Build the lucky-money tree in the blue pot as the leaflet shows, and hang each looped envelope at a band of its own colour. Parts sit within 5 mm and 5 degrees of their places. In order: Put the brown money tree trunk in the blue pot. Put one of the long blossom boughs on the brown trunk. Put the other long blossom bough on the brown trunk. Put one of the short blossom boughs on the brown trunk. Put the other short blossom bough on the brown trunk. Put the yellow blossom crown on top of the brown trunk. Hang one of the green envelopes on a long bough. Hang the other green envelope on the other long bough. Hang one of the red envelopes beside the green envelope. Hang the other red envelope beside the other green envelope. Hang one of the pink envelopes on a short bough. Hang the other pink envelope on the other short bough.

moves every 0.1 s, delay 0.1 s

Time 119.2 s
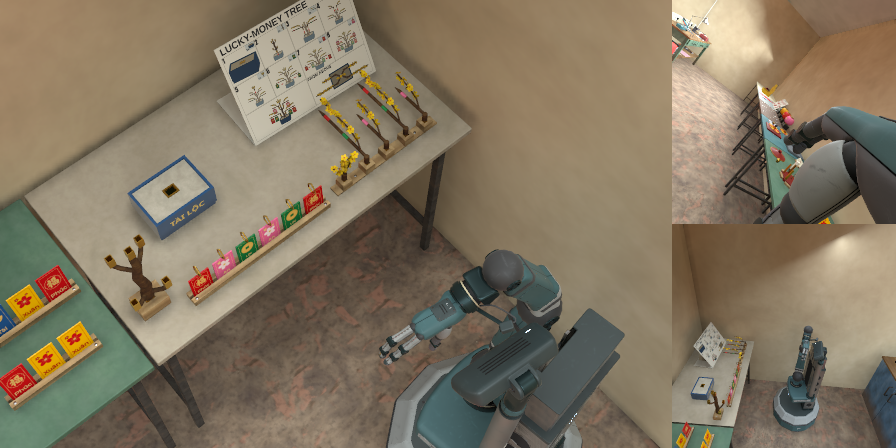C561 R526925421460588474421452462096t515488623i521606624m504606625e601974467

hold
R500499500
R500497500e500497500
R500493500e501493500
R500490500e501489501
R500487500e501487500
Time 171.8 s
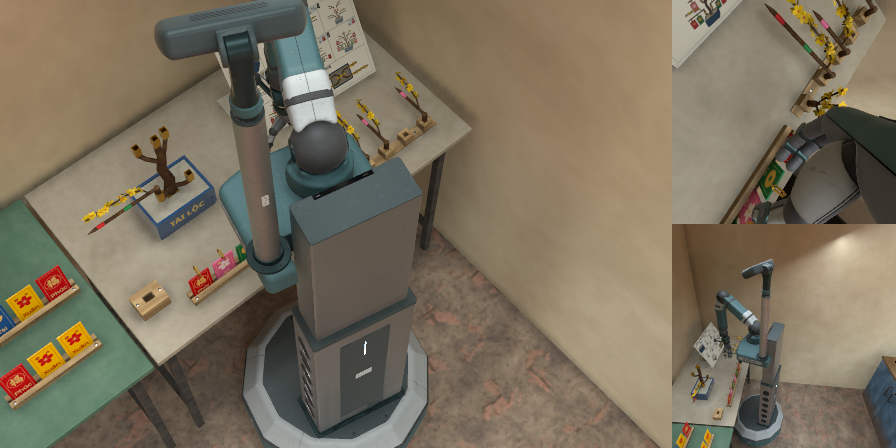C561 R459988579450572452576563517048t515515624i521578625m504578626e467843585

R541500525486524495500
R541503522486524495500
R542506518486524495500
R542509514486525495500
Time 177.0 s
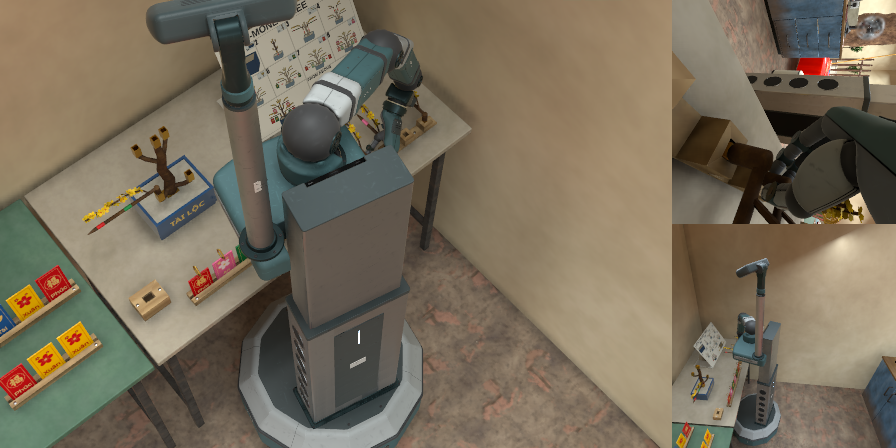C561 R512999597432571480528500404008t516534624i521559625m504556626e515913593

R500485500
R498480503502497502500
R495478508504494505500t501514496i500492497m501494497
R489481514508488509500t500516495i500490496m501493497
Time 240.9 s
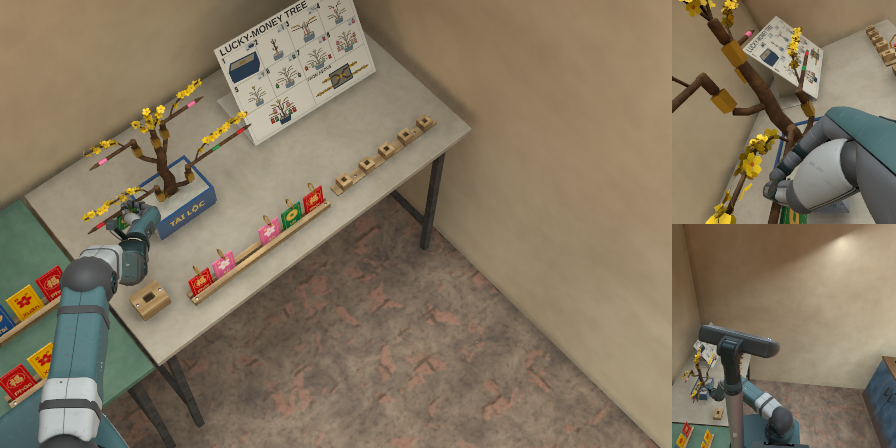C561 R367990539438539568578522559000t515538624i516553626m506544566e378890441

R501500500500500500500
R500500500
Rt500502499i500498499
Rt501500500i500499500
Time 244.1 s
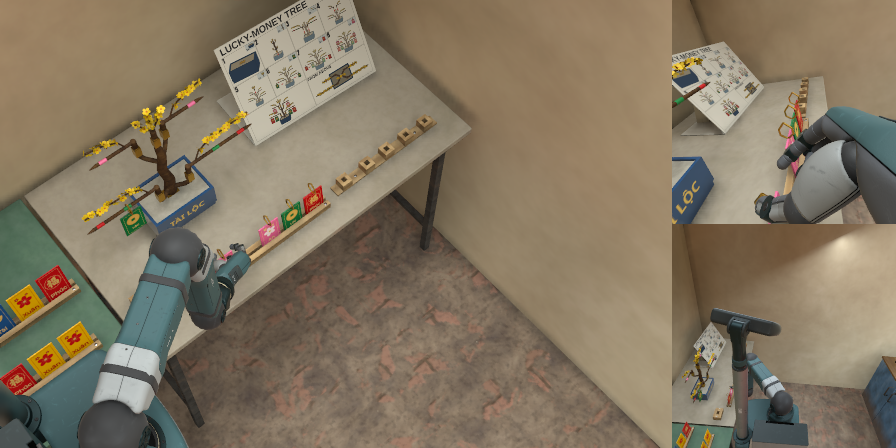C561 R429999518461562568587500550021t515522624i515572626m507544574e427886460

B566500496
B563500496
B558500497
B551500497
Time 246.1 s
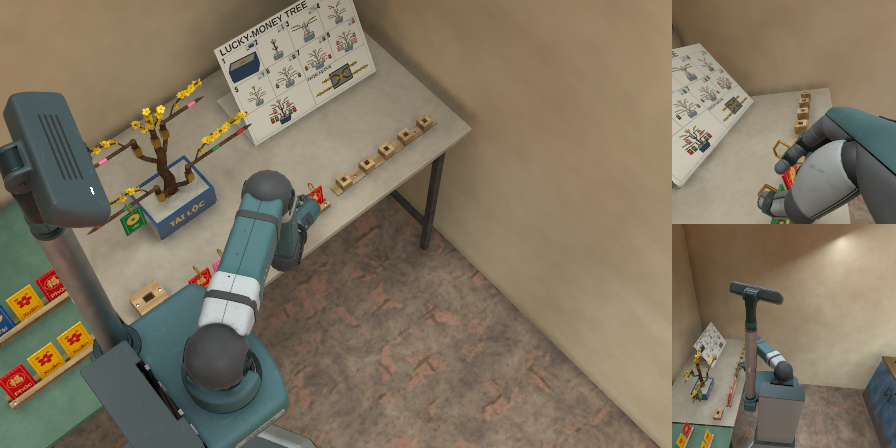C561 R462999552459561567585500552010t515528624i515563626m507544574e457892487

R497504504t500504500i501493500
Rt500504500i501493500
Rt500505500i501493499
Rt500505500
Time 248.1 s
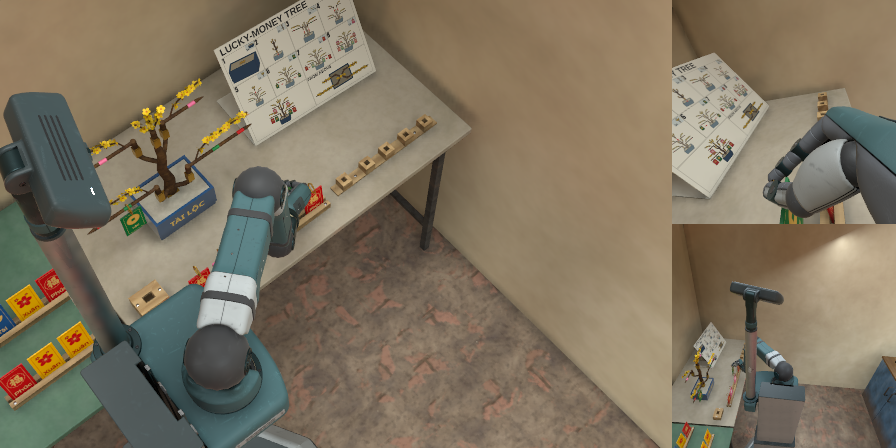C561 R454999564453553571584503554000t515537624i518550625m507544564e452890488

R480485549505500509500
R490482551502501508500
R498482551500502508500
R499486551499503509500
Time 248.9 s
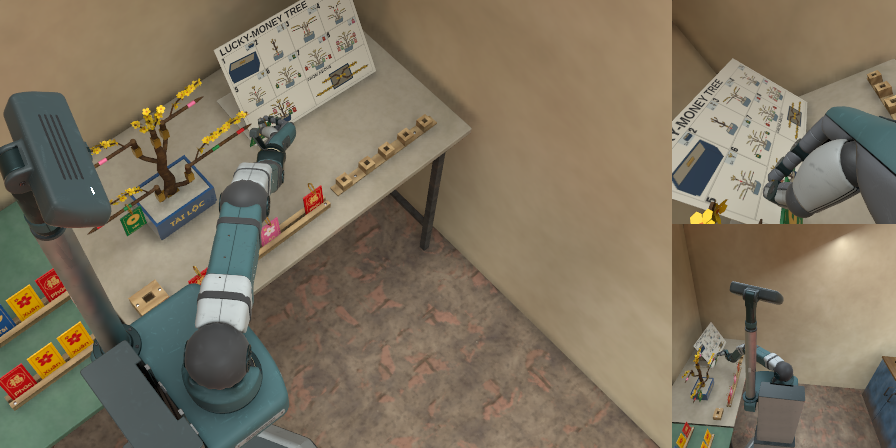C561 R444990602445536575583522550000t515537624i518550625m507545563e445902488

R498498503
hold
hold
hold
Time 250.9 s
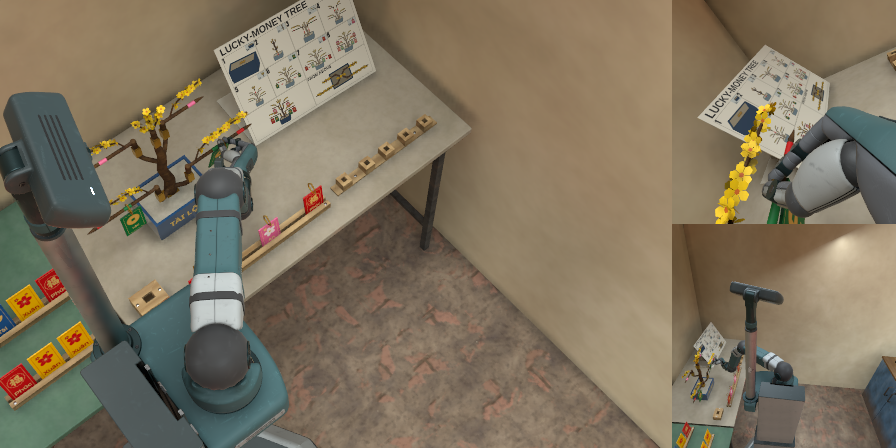C561 R420990582435531570576518562000t516537624i518550625m507545563e434891489

R491501496
hold
R499500499
hold
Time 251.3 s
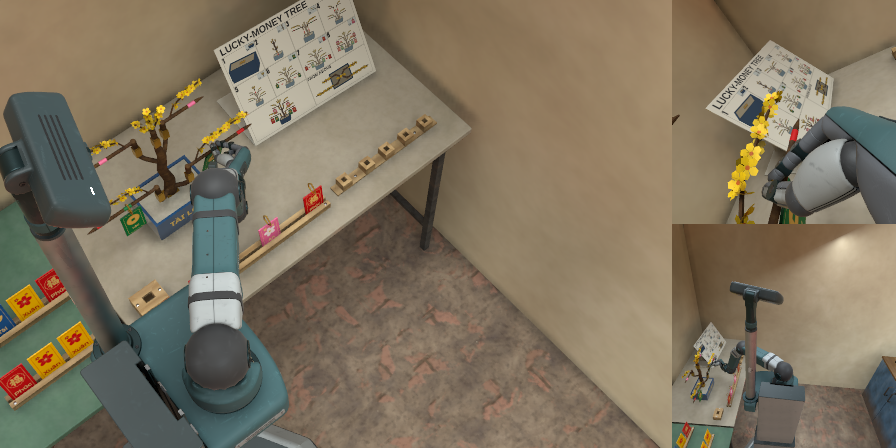C561 R417990581434531569575518563000t516536624i518550625m507545563e433892489

Rt501507498i501493497
Rt500502499i500498499
R501499499t500499500i500501500
Rt500497500i500503500
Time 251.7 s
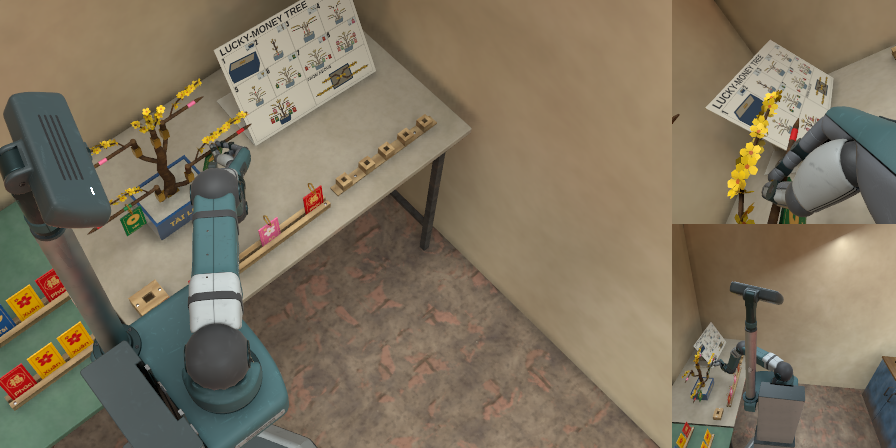C561 R417990581434531569575518563000t516535624i518551625m507545563e433891489

R502498498t500495500i500505500
R509493493500501501500t500483500i499522500m500499505
R516489487500503500500t500486500i498519500m500500506
R524491484499503499500t499492500i498514500m500499505
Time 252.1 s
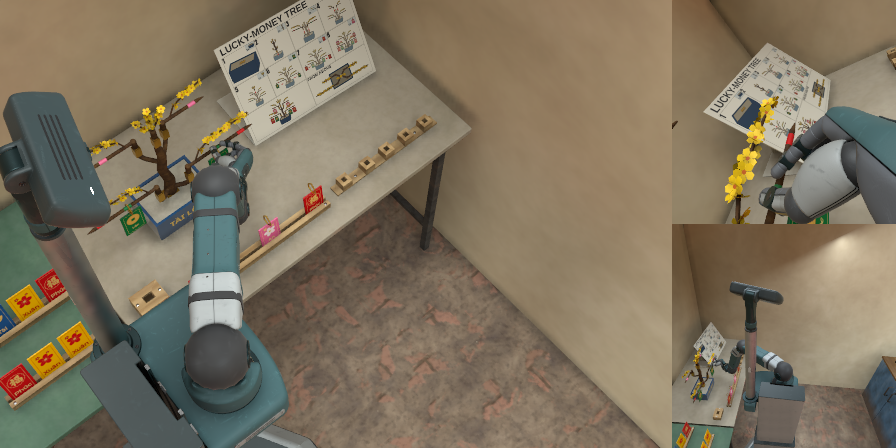C561 R421987578436531570576519562018t516523624i517567625m507544567e434887489

R530496484498504497500m500500506
R539505484497504494500m500499505
R548513485496505491500
R552517484495505489500m500500502
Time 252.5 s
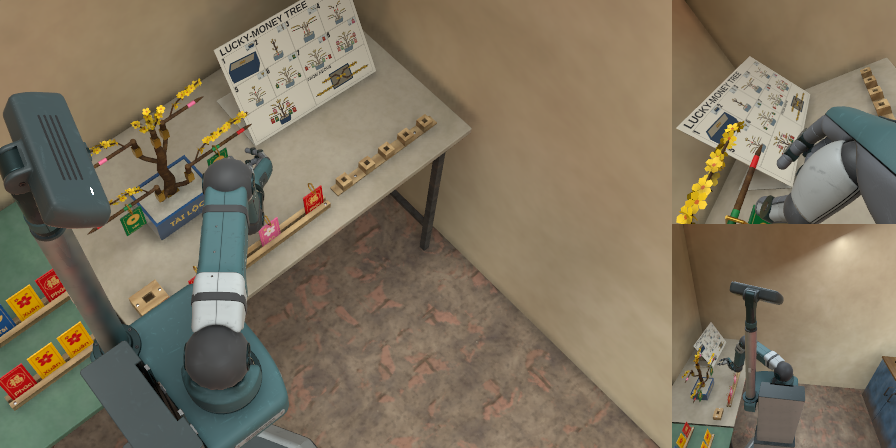C561 R437989571443539573582515556021t515522624i516571625m507543573e443883489

R554518483494504488500
R554516483495505489500
R554516483495505490500
R553515484495505492500
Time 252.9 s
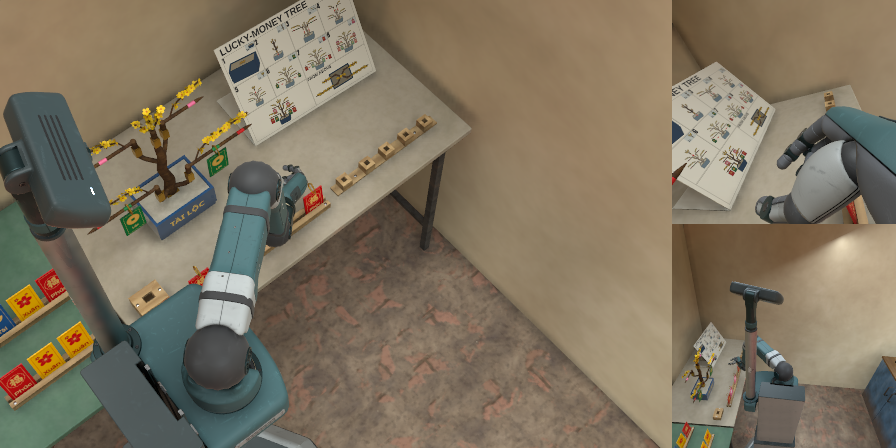C561 R463998562457554572587505549021t515522624i516571625m507543574e455885488

R549514487495505493500
R541513491496504494500
R531511493497503495500
R518507496
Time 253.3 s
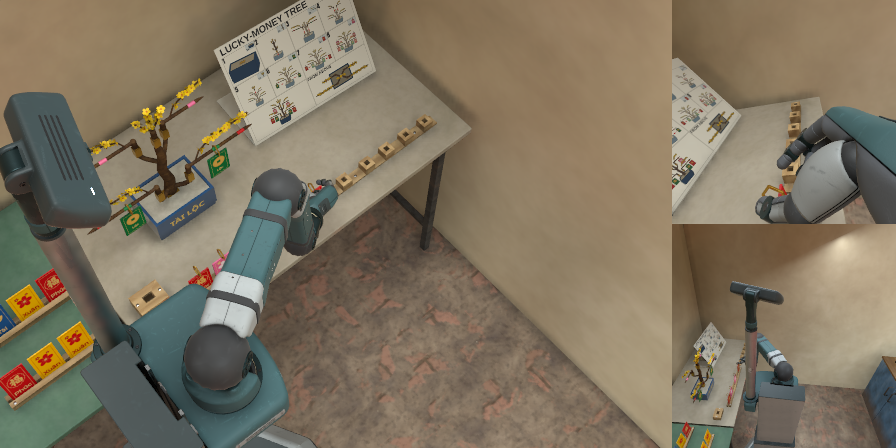C561 R477999558465561571590501544021t515522624i516571625m507543574e465888485

hold
hold
hold
hold
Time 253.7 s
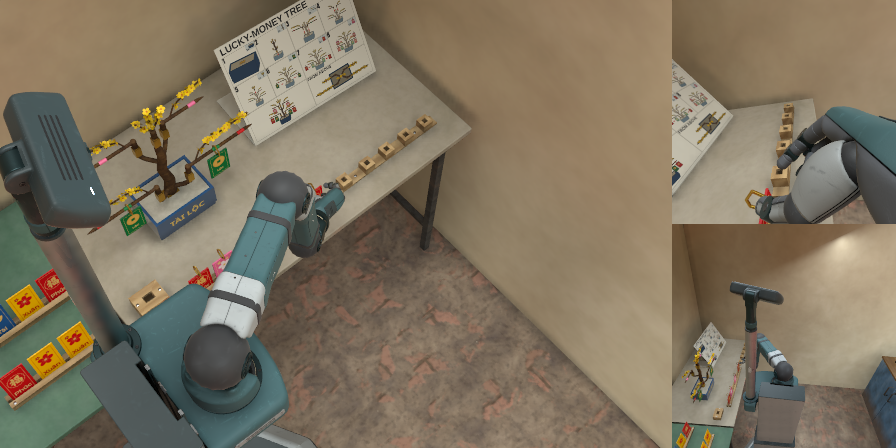C561 R479999557466561571590500543021t515522624i516571625m507543574e465889485

hold
hold
hold
R497505507500499500500t500505500i499496500
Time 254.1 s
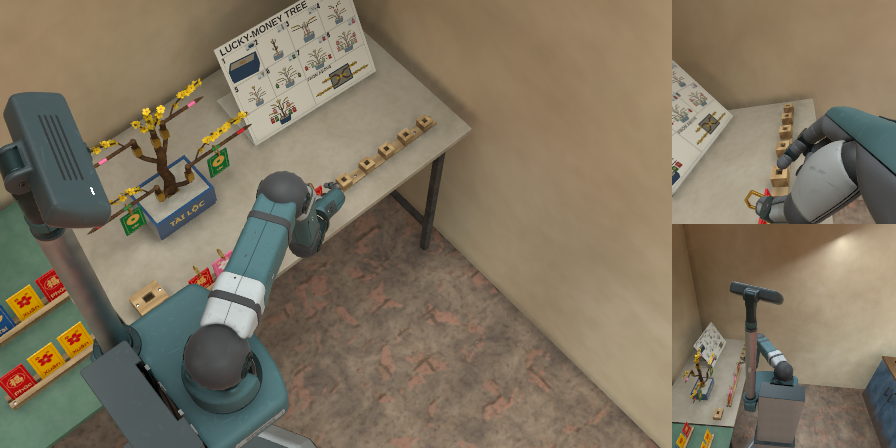C561 R479999557466561571590500543021t515522624i516571625m507543574e465889485

R494511514500498500500
R493512514500498500500i500496500
R494509511500498500500t500504500i500495500
R495507508t500504500i500495500
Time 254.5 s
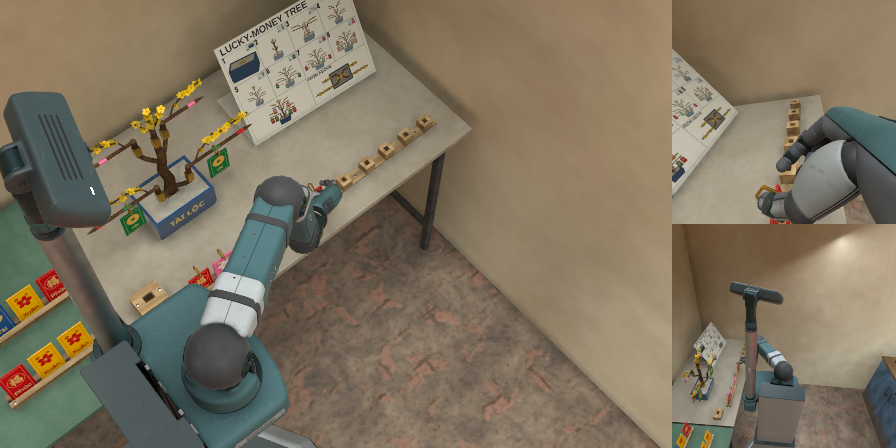C561 R477999563464562570589500546014t515527624i515567625m507543574e463894485

R496506507500499500500t500504500i500495500
R498504504t500504500i501495500
Rt500504500i501495500
R500500500t500504500i501495500
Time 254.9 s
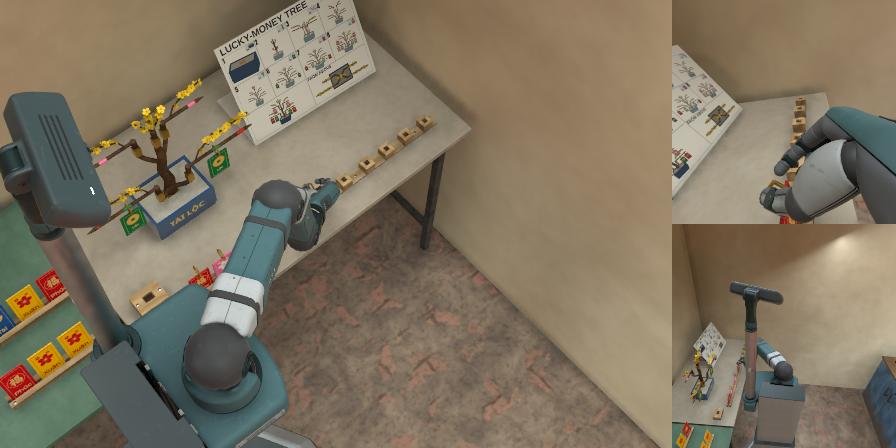C561 R475999565463562570588500547005t515532624i516560625m507543574e462897485

Rt500504500i500495500
Rt500504500i500495500
Rt500504500i501495500
Rt500504500i501495500
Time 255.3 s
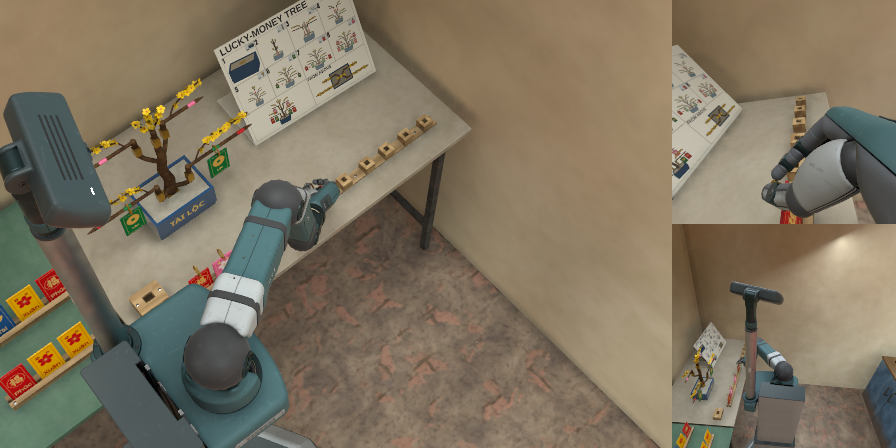C561 R475999565463562570588500547000t515536624i516555626m507543574e462897485

Rt500504500i501495500
Rt500501500i500497500
Rt500504499i500495498
Rt500508497i501492496m500500497
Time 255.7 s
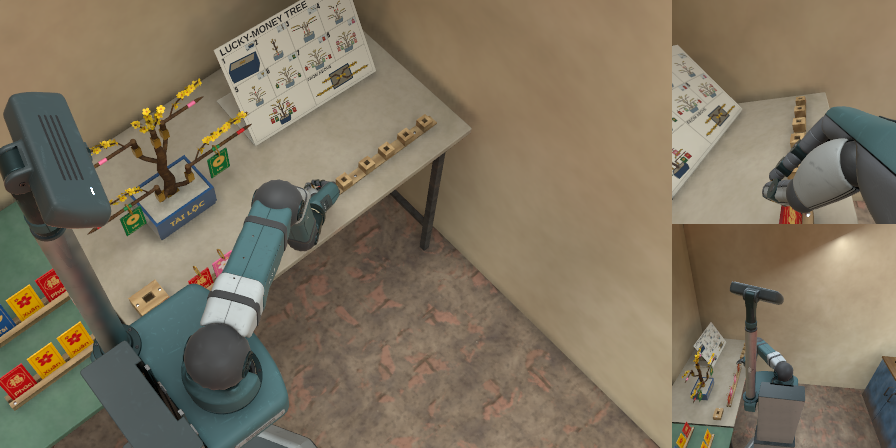C561 R475999565463562570588500547000t515537625i516553626m507543574e462897485

R500498500t501511496i502490496
R500496500m500500497
R500490500t501510497i502490497m500500497
R499485501i501489496m500500497
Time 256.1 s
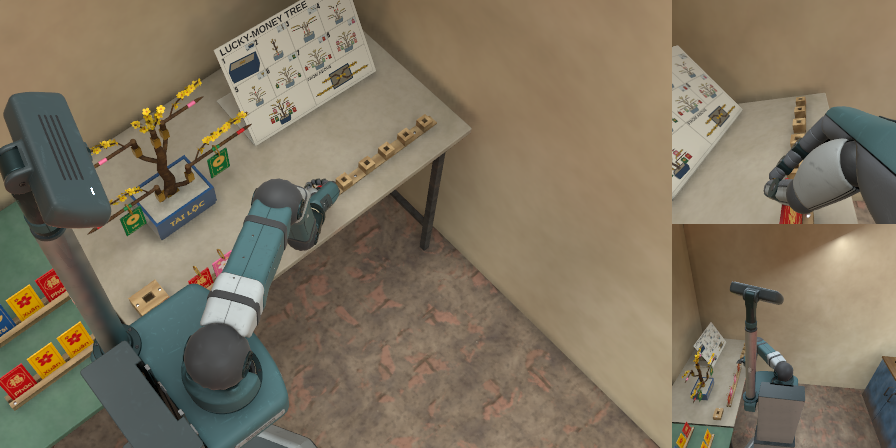C561 R475999565463562570588500547000t515539624i517553626m507544570e462895486

R493483510501499502500m500500497
R484484520502499504500
R473486531503499507500m500500497
R466486539505498509500
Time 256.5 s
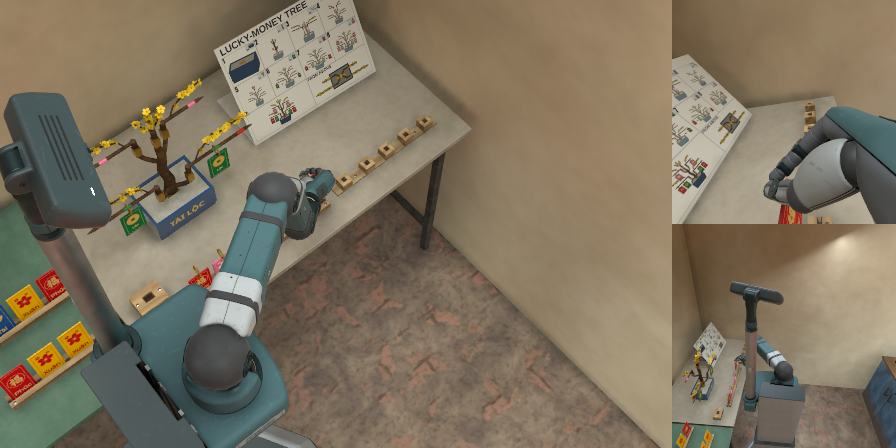C561 R467999576457556571587505548000t515538624i517552625m507544566e459892487

R462485543505498510500
R462483544504499511500t502511496m500501497
R464482542504499510500
R466483538503499509500
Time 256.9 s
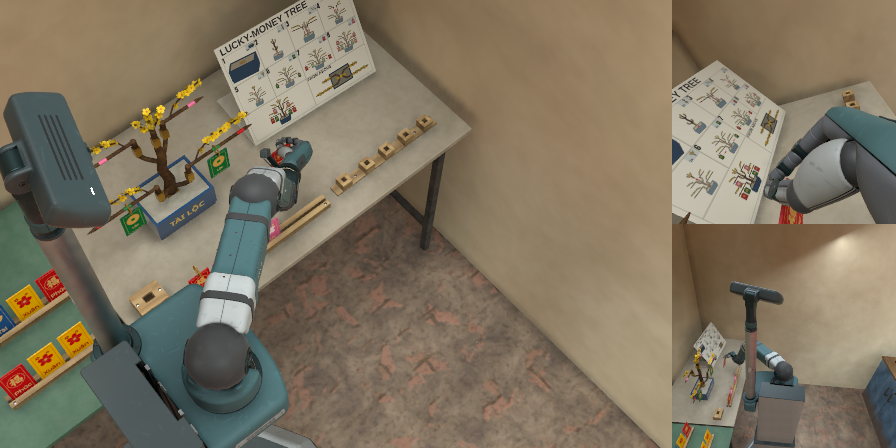C561 R453994592449545573585514550000t515539624i517552625m507544564e450897488

R470485529502499507500
R476489519501499506500
R487493509
hold
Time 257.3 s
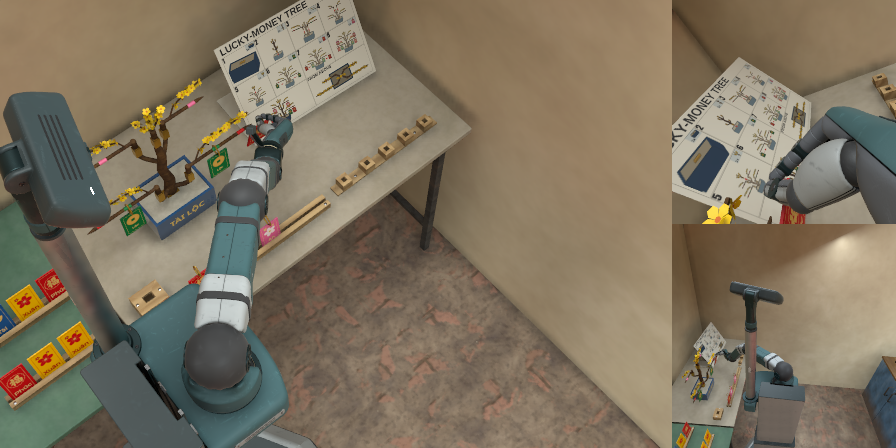C561 R443989602445539573583520552000t515539624i517552625m507545563e445900488

R500499500501500500500
hold
hold
R494501494501499499500
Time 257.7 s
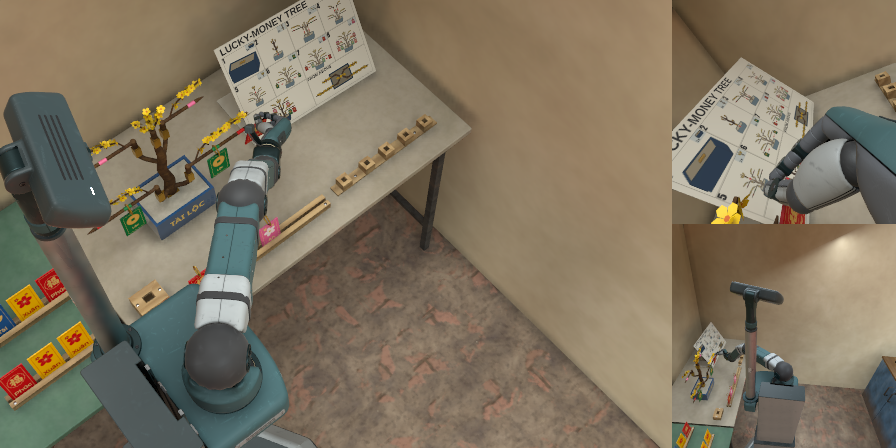C561 R443989602445539574583520552000t515539624i517552625m507545563e445900488

R487501488501498499500
R481501483501497499500
R478501482501497500500
R480502485500497500500
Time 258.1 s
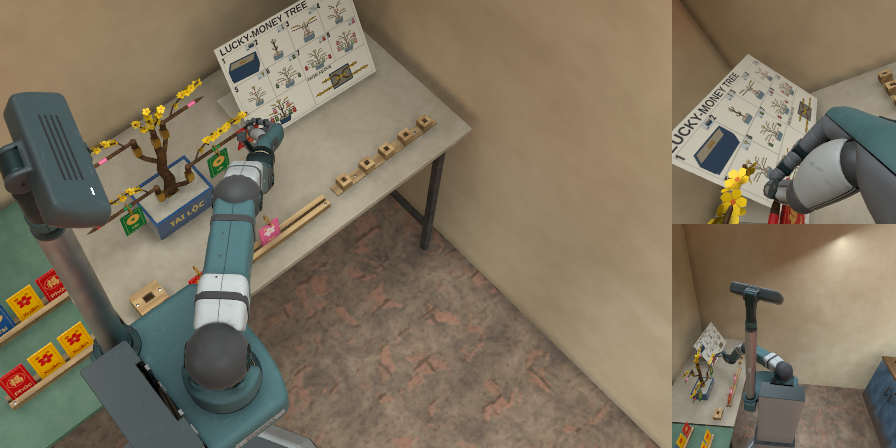C561 R435989595442538572581518556000t515539624i517552625m507545563e442896489

R485502490500498500500
R491502495
hold
R499500500500500500500
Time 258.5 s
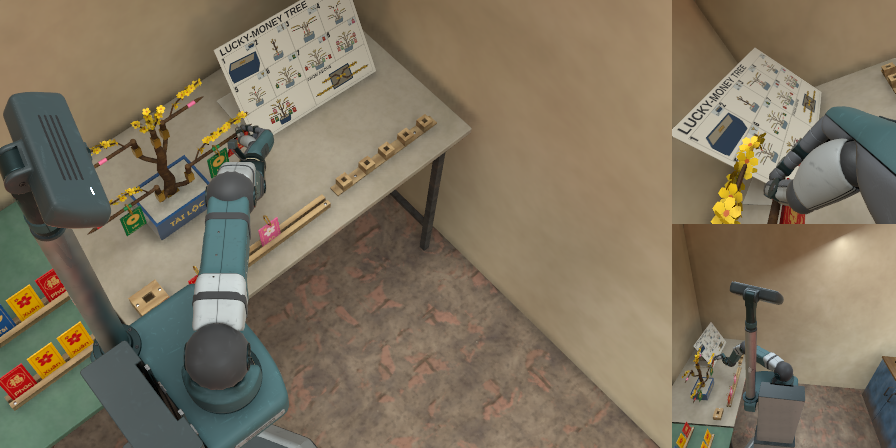C561 R432990593441538571580518557000t515539624i517552625m507545563e440895489

hold
Rt501508498i501493498
Rt500503499i500497499
R501499499t500499500i500501500
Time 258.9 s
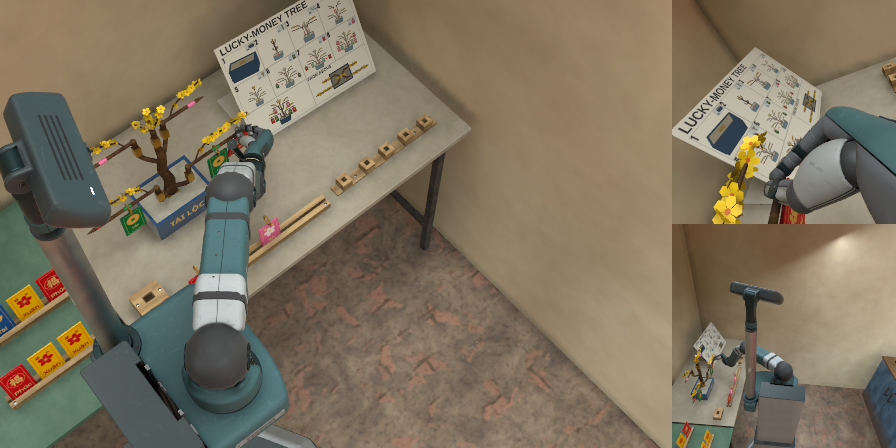C561 R432990593440538571580518557000t515538624i516553626m507545563e440895489

Rt500497500i500503500
R502498499t500495500i499505500
R504496496t500483500i498519499m500501503
R508493492500501500500t500486500i499516499m500499504
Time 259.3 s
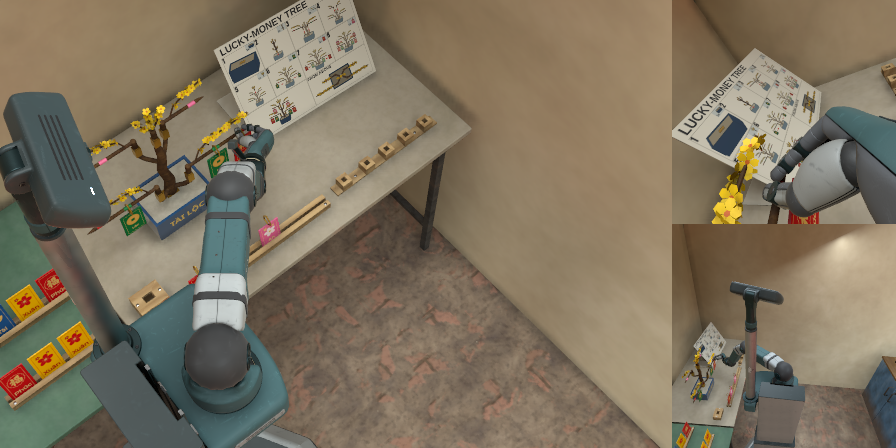C561 R433989592441538571580518557005t515532624i516559626m507545563e440893489

R511488488500502500500t500491500i499512500m500499508
R513486486500502500500i500503500m499500505
R508491491m499500506
R503497497m500500502
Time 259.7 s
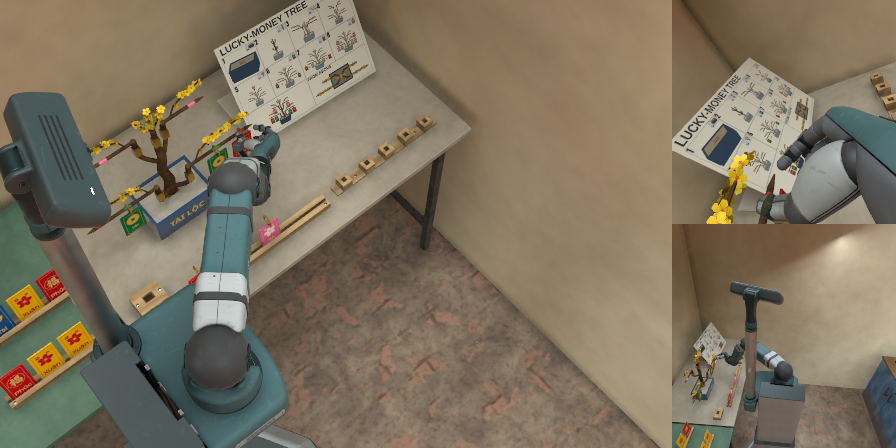C561 R437985587443538572581518555019t515523624i515570625m506544571e442886489

Rm500500502
Rm500500502
hold
hold
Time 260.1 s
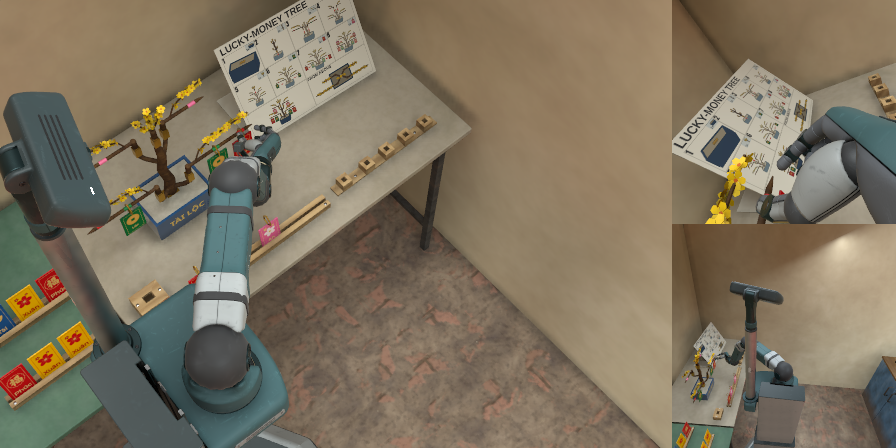C561 R437984588443538572582518555019t515523624i515570625m506544573e442885489

Rm500500501
hold
hold
hold
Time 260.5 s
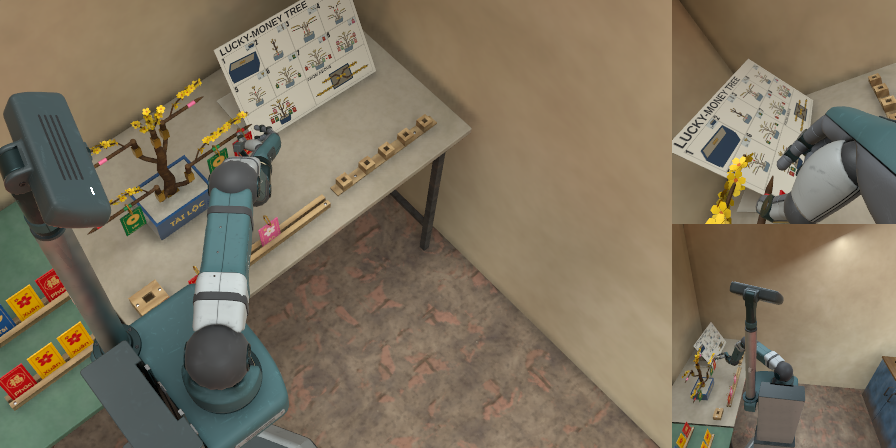C561 R437985588443538572581518555019t515523624i515570625m506543574e442885489

hold
hold
hold
hold
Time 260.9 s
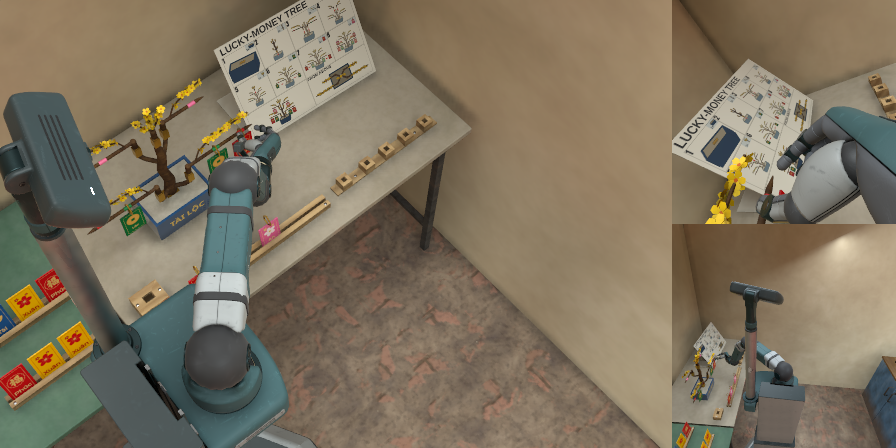C561 R437985588443538572581518555019t515523624i515570625m506543574e442885489

hold
hold
hold
hold
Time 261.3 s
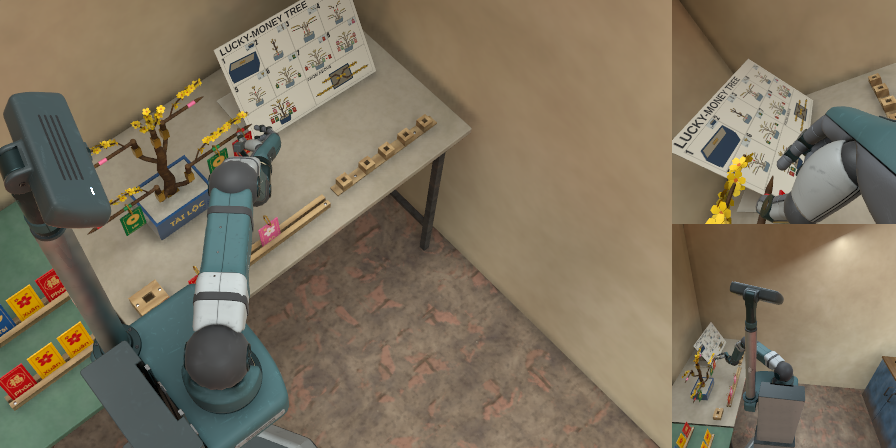C561 R437985588443538572581518555019t515523624i515570625m506543574e442885489

R516506488499501497500t500499500i500501500
R532513476498502494500
R541516470497503492500i500501500
R544518468497504492500
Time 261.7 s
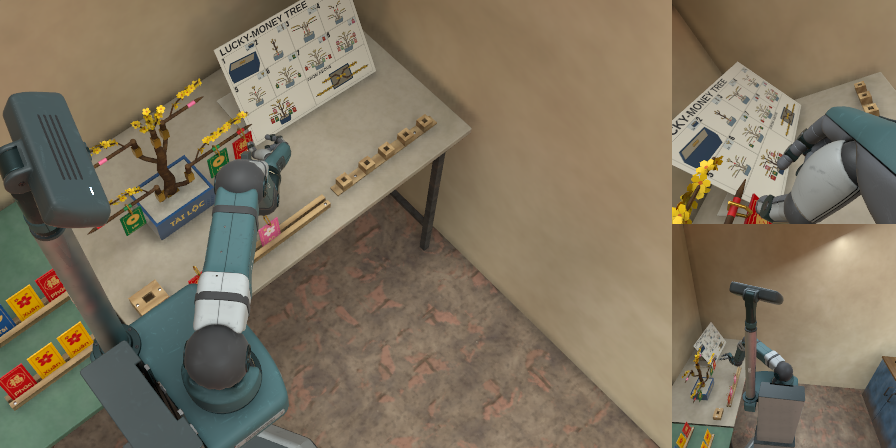C561 R448989579448545573584513552020t515522624i515571625m506543574e448884489

R545519466497504492500
R546519466496504491500
R547519466496504491500
R546519467496505492500
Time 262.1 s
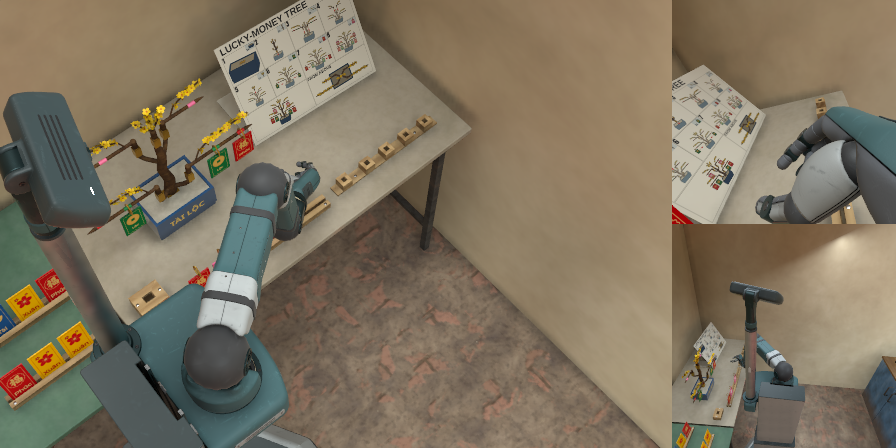C561 R470999562460556573589504546020t515522624i515572625m506544574e459886487

R541516470496505493500
R534513475496504495500
R521508485497502497500
R508503495
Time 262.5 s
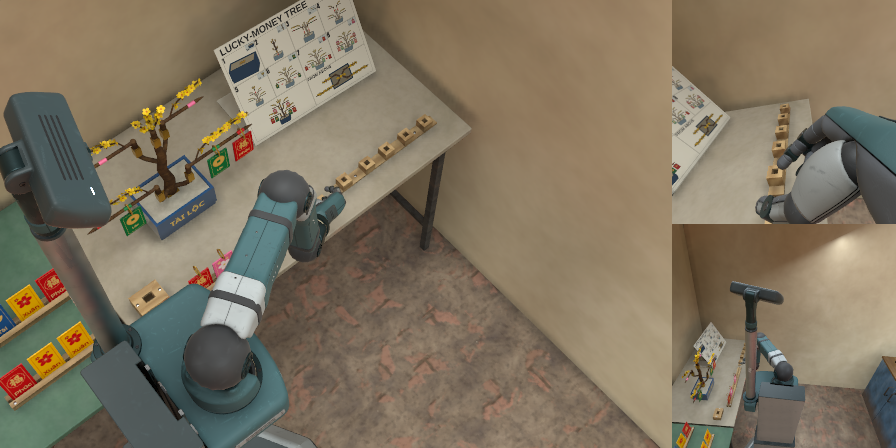C561 R481999553467561572591501541020t515522624i515572625m506544574e467887484

hold
R500500500500500500500
hold
B494500500
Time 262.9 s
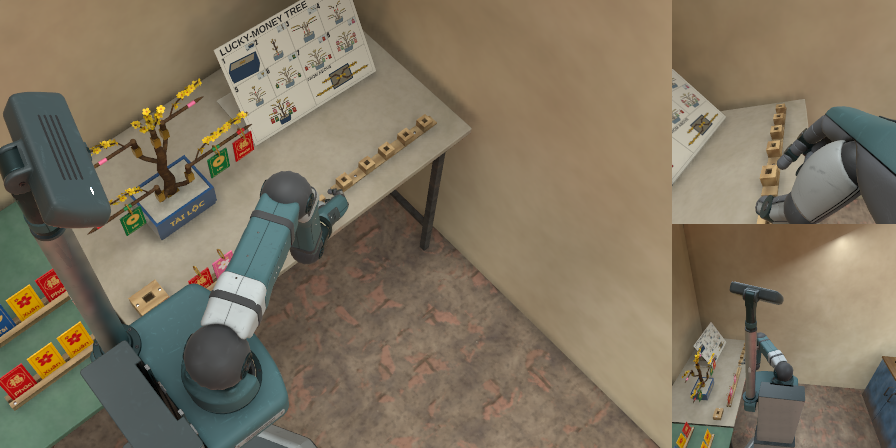C561 R482999553467562571591500541020t515522624i515572625m506544574e467888484

B485500500
B473500501
B463500502
B454500503
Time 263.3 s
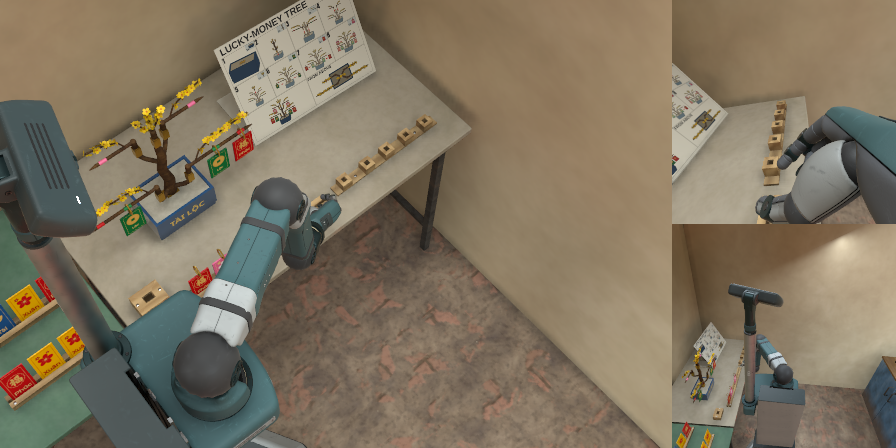C561 R473999547467562571591501542020t515522624i515572625m506544574e459888478

B447500503
B440500503
B435500503
B433500504
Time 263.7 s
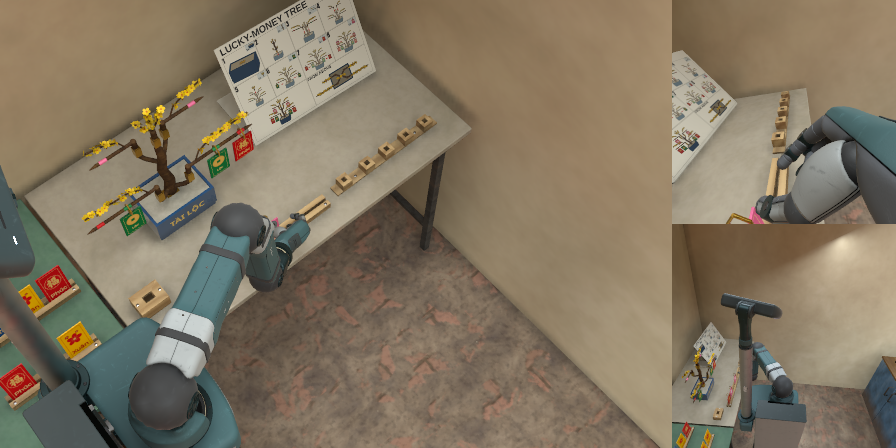C561 R453999531466562571591500542020t515522624i515572625m506544574e439888462

B432500504
B434500504
B436500503
B441500503
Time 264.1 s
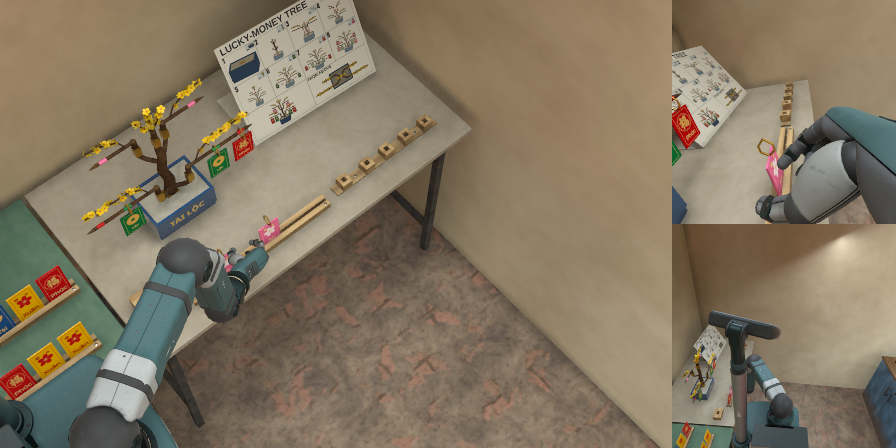C561 R429999513466562571590500543020t515522624i515572625m506544574e416888445

B448500503
B456500503
B465500502
B475500501
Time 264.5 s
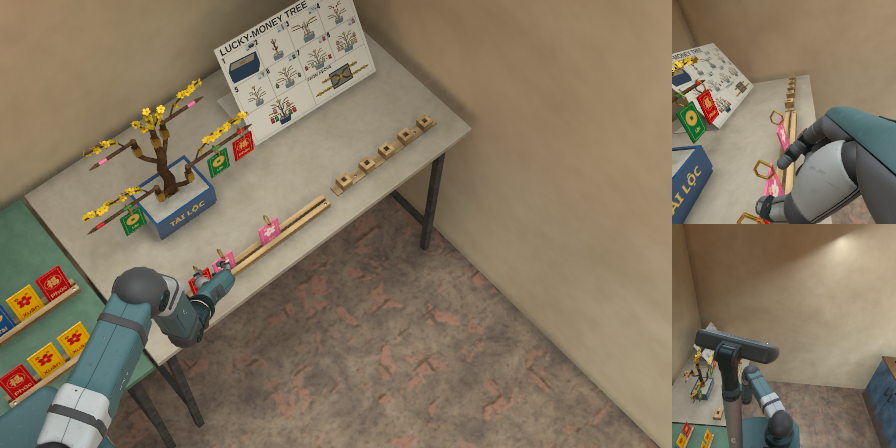C561 R413999501465562571590500544020t515522624i515572625m506544574e400888432

B486500501
hold
hold
hold
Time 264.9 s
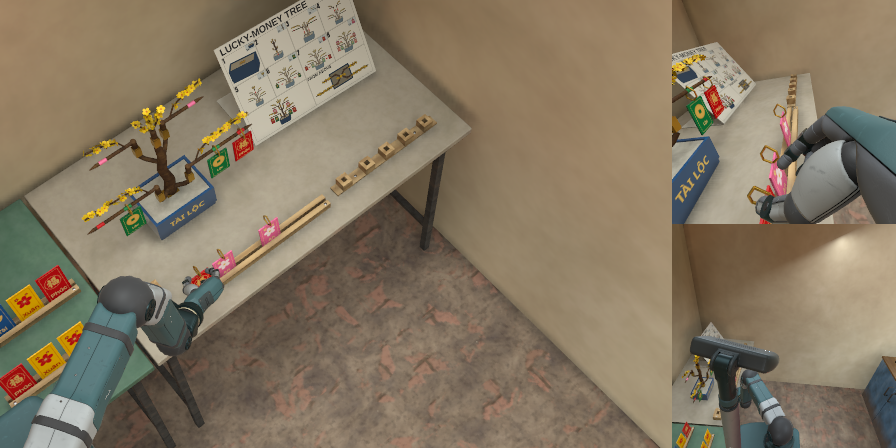C561 R410999499465562570590500544020t515522624i515572625m506544574e397888430

hold
hold
R498506507500499500500t500505500i500495500
R497511515
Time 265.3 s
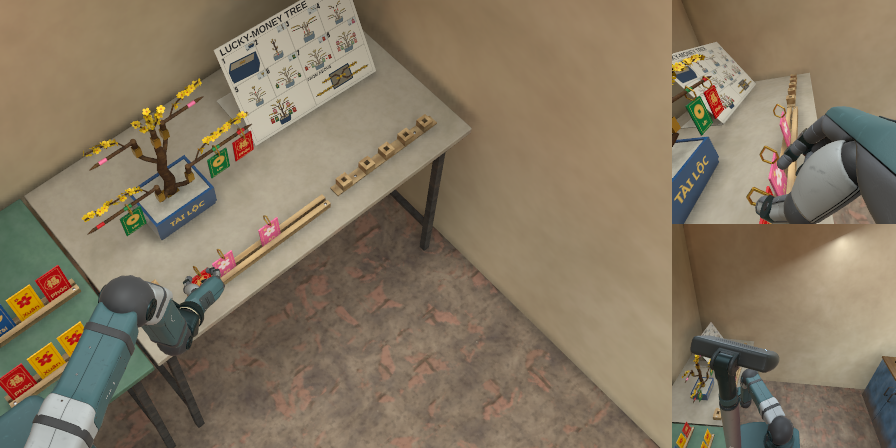C561 R409999500465562570590500544019t515523624i515571625m506544574e397889430

R495511515500498500500t500505500
R495509511t500505500i500495500
R496508508501499500500t500504500i500495500
R497507507501499500500t500504500i500495500
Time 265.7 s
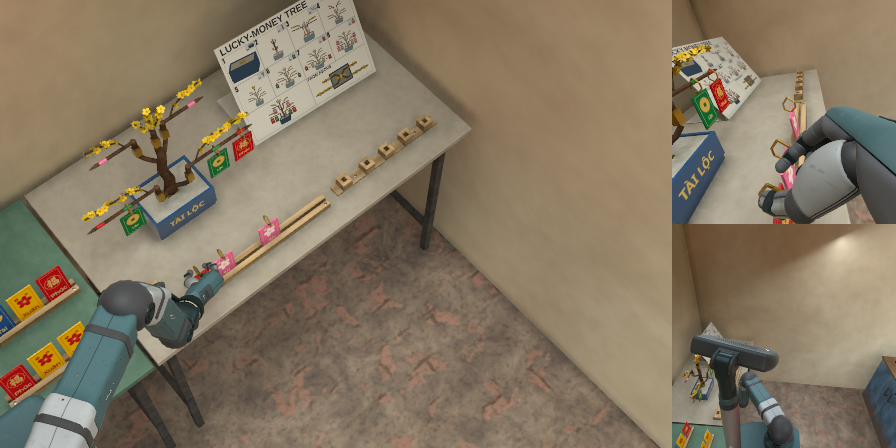C561 R407999505463561570589500546010t515529624i515565625m506544574e395895430

R497504504t500504500i500495500
Rt500504500i500495500
Rt500504500i501495500
Rt500505500i501495500
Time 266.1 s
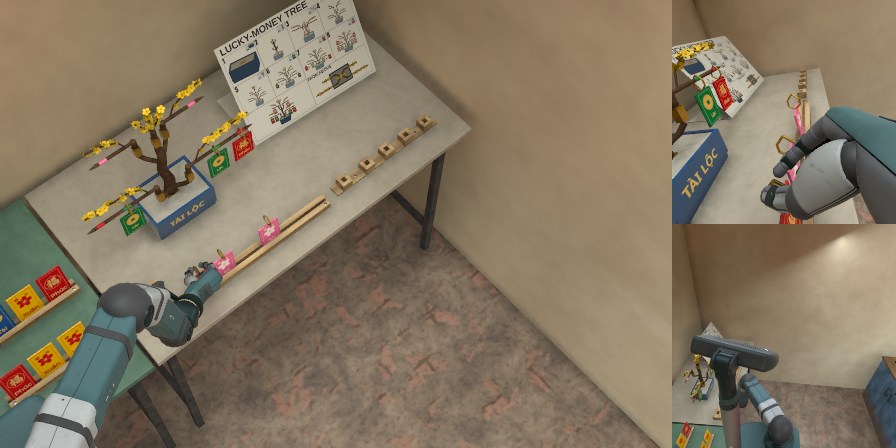C561 R407999507463561570588500547003t515534624i516559626m506544574e395896430

Rt500505500i501495500
Rt500505500i500495500
Rt500505500i501495500
Rt500501500i500496500
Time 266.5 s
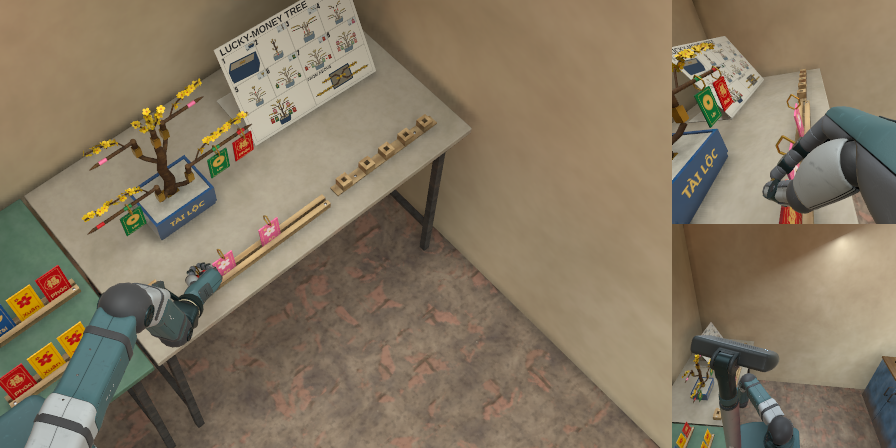C561 R407999507463561570588500547000t515538625i516555626m506544574e395896430

Rt500504498i501495498m500500499
Rt500508497i501491496m500500497
Rt501512496i501491496
Rt502513496i501493497m500500497
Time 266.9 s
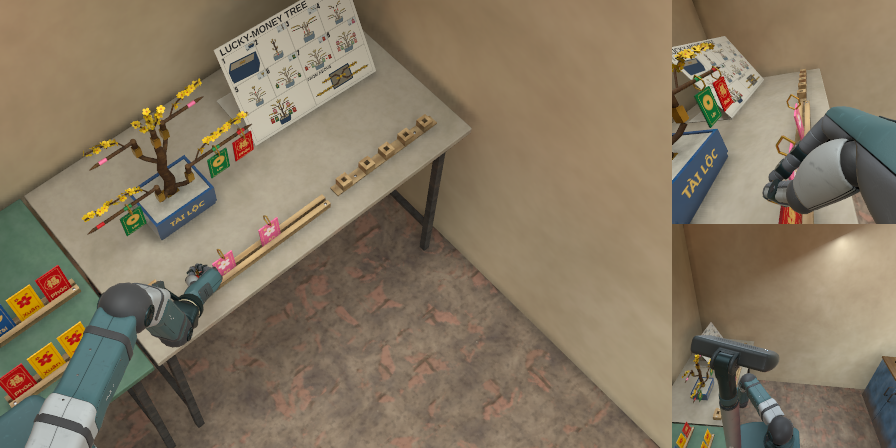C561 R407999507463561570588500547000t514537625i517550625m506544572e395896430

Rt502512496i501495497m500500497
Ri501495497m500500497
R500500500i501495497m500500497
hold
Ri501495497m500500497
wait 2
R500498500t503512496i501495497m500500497
